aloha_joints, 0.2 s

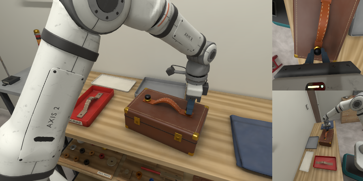R joints 18 27 96 0 58 -126, 578 -174 940, -1 0 -100, 95 31 -1, 23. Torso joints 423. Camera 58 -292 1355, 68 48 -56, 56 -83 -1
[0.321, 0.474, 1.669, -0.009, 1.005, -2.206, 0.21, 0.423]

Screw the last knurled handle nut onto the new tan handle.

[0.321, 0.476, 1.667, -0.004, 1.008, -1.685, 0.00, 0.423]
